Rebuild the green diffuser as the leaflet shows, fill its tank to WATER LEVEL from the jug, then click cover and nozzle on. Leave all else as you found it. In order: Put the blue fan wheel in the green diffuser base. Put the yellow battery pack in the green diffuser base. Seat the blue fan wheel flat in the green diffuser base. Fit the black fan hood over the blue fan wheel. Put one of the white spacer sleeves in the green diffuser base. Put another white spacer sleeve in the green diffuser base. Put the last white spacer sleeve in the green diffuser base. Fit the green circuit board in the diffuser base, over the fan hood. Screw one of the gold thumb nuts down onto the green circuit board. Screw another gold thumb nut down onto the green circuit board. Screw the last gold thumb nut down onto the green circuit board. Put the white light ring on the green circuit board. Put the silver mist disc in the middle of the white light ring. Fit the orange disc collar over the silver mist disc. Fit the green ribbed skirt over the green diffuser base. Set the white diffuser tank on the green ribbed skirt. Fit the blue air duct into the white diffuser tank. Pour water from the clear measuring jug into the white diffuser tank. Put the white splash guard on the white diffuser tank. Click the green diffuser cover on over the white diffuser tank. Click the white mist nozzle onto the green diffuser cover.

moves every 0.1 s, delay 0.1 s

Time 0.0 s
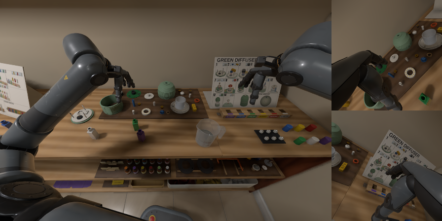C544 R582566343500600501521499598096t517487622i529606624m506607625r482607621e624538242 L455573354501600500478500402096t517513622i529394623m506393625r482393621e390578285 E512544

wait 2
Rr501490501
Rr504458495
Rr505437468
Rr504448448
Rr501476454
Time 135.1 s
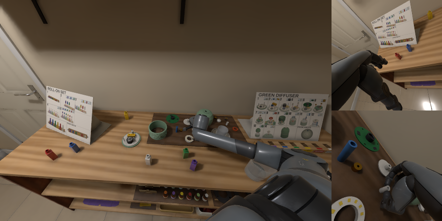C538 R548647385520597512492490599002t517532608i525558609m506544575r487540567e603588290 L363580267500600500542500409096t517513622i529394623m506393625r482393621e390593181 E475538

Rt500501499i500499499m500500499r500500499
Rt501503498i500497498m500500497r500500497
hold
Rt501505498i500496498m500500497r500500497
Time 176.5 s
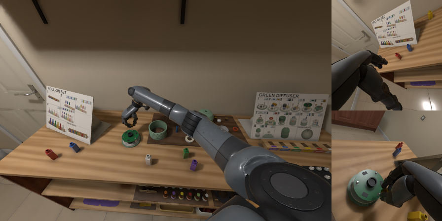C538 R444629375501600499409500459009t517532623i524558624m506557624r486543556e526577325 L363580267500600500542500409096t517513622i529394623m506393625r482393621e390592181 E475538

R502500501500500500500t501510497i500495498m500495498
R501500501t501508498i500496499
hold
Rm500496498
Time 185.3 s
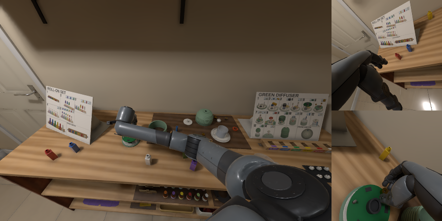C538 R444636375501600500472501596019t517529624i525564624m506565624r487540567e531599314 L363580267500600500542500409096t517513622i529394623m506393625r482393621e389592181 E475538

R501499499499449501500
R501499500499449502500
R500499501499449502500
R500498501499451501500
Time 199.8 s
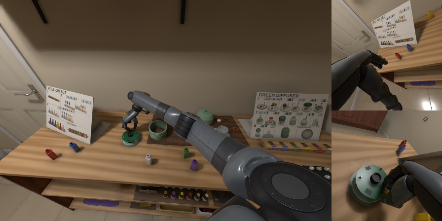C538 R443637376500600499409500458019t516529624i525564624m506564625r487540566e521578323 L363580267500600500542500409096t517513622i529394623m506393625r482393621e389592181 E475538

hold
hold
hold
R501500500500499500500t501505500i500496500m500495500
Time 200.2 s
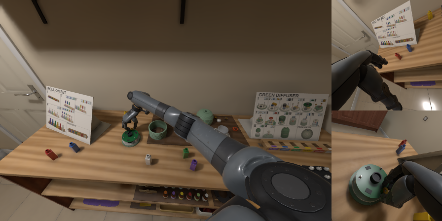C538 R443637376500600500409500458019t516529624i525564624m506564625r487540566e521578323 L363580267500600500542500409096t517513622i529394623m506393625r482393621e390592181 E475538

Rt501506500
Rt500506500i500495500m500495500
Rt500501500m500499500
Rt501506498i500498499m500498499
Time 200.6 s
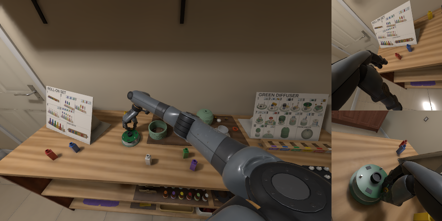C538 R443637376500600500409500457012t516532624i525561625m506560625r487540566e520577323 L363580267500600500542500409096t517513622i529394623m506393625r482393621e389592181 E475538

Rt501511496i500497498m500496497r500500497
Rt502515495i500495498m500494497
Rr500500497
R499500500500506500500i500494498r500500497
R499500500500518499500r500500497
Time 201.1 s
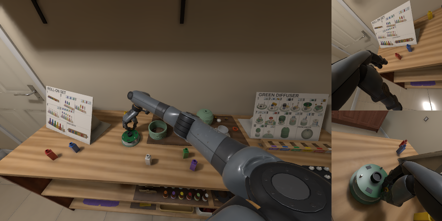C538 R443637376500600499409500459010t517534623i525561624m506560624r487540563e520577323 L363580267500600500542500409096t517513622i529394623m506393625r482393621e389592181 E475538

R500500499500528499500t501512496r500500497
R501500499501534500500
R500501498501541500500r500501497e535527492
R499501498500547500500
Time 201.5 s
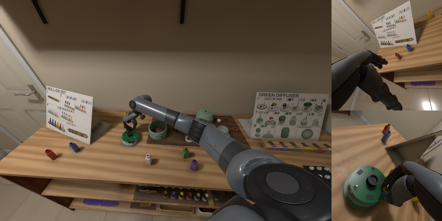C538 R443637376501600500401501511009t516535623i525561624m506560624r487541559e538589322 L363580267500600500542500409096t517513622i529394623m506393625r482393621e389592181 E475538

R499501499500549500500
R499501499501550500500r500501499e499523484
R498501500501551500500
R499501500500552500500
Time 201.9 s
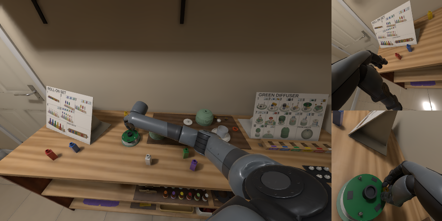C538 R443637376500600499436500577009t516534623i525561624m506560624r487542557e539599316 L363580267500600500542500409096t517513622i529394623m506393625r482393621e389592181 E475538

R499501501500551499500
R499501501501551498500e460499491
R500500501501552498500e456489494
R500500502500552499500
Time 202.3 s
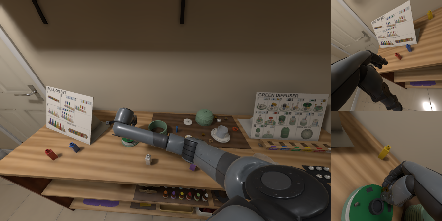C538 R442637376499600500498500600009t516534623i525561624m506560624r487542557e528600312 L363580268500600500542500409096t517513622i529394623m506393625r482393621e389592181 E475538

R501500502500551498500
R501500500500546498500e447465490
R501500499500528498500
hold
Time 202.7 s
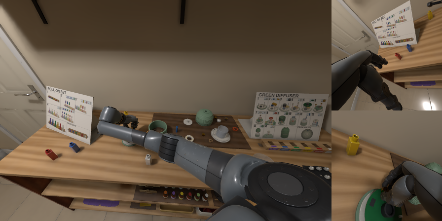C538 R443637377499600500563500578009t516534623i525561624m506560624r487542557e506590308 L363580267500600500542500409096t517513622i529394623m506393625r482393621e390592181 E475538

R502499499t503512497r500501499
R502499499500500500500
hold
hold
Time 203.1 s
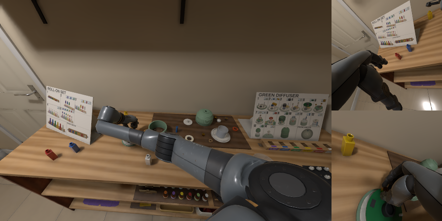C538 R443637376500600500566500576009t517535623i525561624m506559624r486543556e503587307 L363580267500600500542500409096t517513622i529394623m506393625r482393621e389592181 E475538

hold
Rt501511496
Rt501505498i500497499m500497499
Rt500499500i500501500m500501500
hold
Rt500499500i500502500m500502500
Rt500498500i500502500m500502500
R500500500t500498500i500502500m500503500
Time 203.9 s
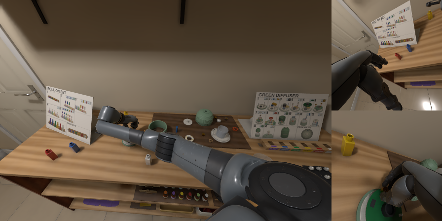C538 R443637376500600500566500576014t517532624i525563624m506562624r486543556e503587308 L363580267500600500542500409096t517513622i529394623m506393625r482393621e390592181 E475538

Rt500498500i500502500
Rt500498500i500501500r500499503
Rt500498500i500499500r500498506
R500499500i500499500r500497507
R500498500500487500500r500499506
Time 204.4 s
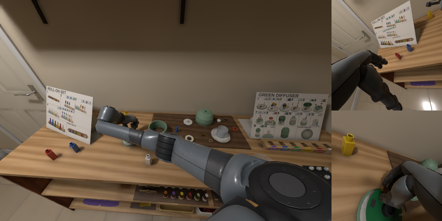C538 R443637376500600500566500576018t517529624i525564624m506564624r487541560e503587307 L363580267500600500542500409096t517513622i529394623m506393625r482393621e390592181 E475538

R500496499500467500500r500500504
R502496499499455500500r500500503
R502495499499451501500
R502497499499450501500
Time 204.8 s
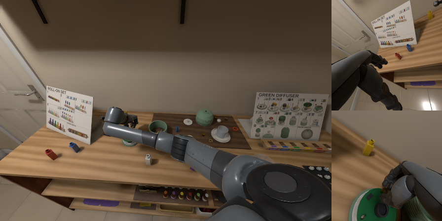C538 R443635376500600500520500598019t517529624i525564624m506564625r487540566e517595311 L363580267500600500542500409096t517513622i529394623m506393625r482393621e389592181 E475538

R501501500499449501500
R500503500499449501500
R501502500499449501500
R501500501499449501500
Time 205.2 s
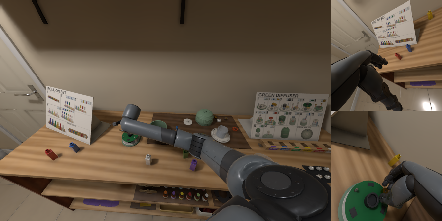C538 R443636376501600500437501578019t517529624i525564624m506564625r487540566e539597317 L363580267500600500542500409096t517513622i529394623m506393625r482393621e390592181 E475538

R501499501499450502500
R500499501499451502500
R500498502499451501500
R500498503499455501500
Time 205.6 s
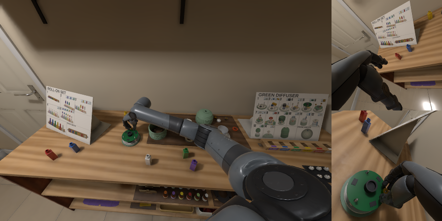C538 R443636376501600501402501522019t517529624i525564624m506564624r487540566e541591321 L363580267500600500542500409096t517513622i529394623m506393625r482393621e389592181 E475538

R499500501498462501500
R499500500498467501500
R499501500499472501500
R499502500500484501500
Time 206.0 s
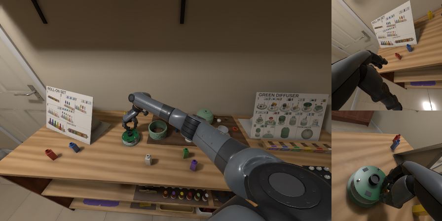C538 R443636376500600499408500462019t517529624i525564624m506564624r487540566e522578323 L363580267500600500542500409096t517513622i529394623m506393625r482393621e389592181 E475538

R500502499
hold
hold
hold
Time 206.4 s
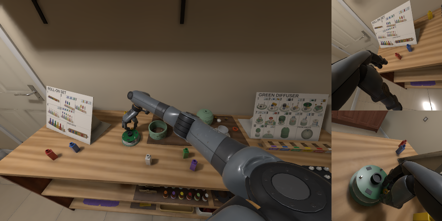C538 R443637376500600500409499458019t517529624i525564624m506564624r487540566e520577323 L363580267500600500542500409096t517513622i529394623m506393625r482393621e389592181 E475538

hold
R500500502
R500500503
R500500502
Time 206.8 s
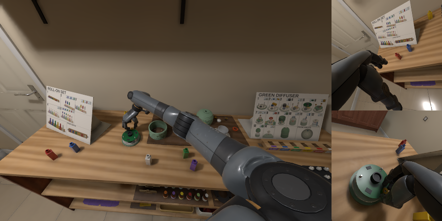C538 R443637377500600500409500458019t517529624i525564624m506564624r487540566e519576323 L363580267500600500542500409096t517513622i529394623m506393625r482393621e390592181 E475538

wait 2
Rt500503500i500499500m500497500
Rt500505500i500497500m500495500
Rt500505500i500497500m500495500
Rt499500500i500496500m500495500
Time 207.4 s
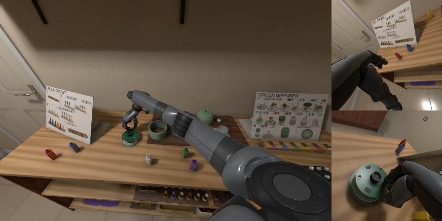C538 R443637377500600500409500458015t517531624i525563624m506562625r487540566e518576323 L363580267500600500542500409096t517513622i529394623m506393625r482393621e389592181 E475538

Rt500499500i500496500m500495500
Ri500501500m500495500
Rm500495500
Rt500507498i500498499m500499499
